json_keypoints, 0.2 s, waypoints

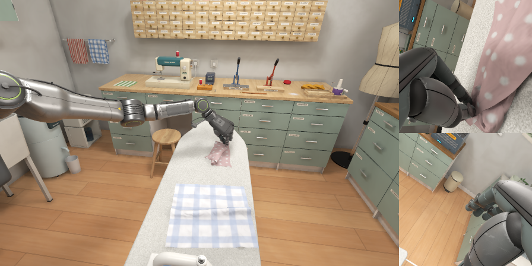R 709 45 1567, 0 0 -100, 100 0 0, 114, tips 18 -13 147, 25 124 148, 5 125 149, -15 125 145, -33 123 122. L 703 774 899, 21 37 -91, -86 50 0, 0, tips 17 -48 149, 19 -64 150, 8 -54 74, -12 -51 67, -26 -50 61. Camera 686 -169 1469, -11 87 -48, 99 14 1
{"right": {"points": [709.1, 45.1, 1687.4, 641.7, 44.8, 1567.6, 775.9, 44.8, 1567.3], "thumb": [17.7, -12.6, 147.0], "index": [25.1, 124.1, 148.4], "middle": [4.7, 124.6, 149.1], "ring": [-14.9, 125.1, 144.7], "little": [-33.4, 122.9, 122.4]}, "left": {"points": [678.4, 729.7, 1007.8, 694.8, 778.6, 899.0, 712.1, 768.6, 898.9], "thumb": [17.4, -48.4, 148.6], "index": [19.2, -64.0, 150.2], "middle": [7.6, -53.7, 74.3], "ring": [-11.8, -50.8, 66.8], "little": [-26.0, -49.7, 60.9]}}

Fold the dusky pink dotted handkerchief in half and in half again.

{"right": {"points": [709.2, 45.0, 1686.9, 642.0, 44.8, 1566.9, 776.2, 45.0, 1566.8]}, "left": {"points": [686.2, 731.2, 1014.6, 691.3, 775.8, 902.8, 711.0, 768.8, 902.9], "thumb": [19.1, -65.3, 142.6], "index": [22.1, -46.3, 143.9], "middle": [7.6, -52.9, 75.0], "ring": [-12.0, -51.0, 66.5], "little": [-25.5, -49.0, 61.6]}}
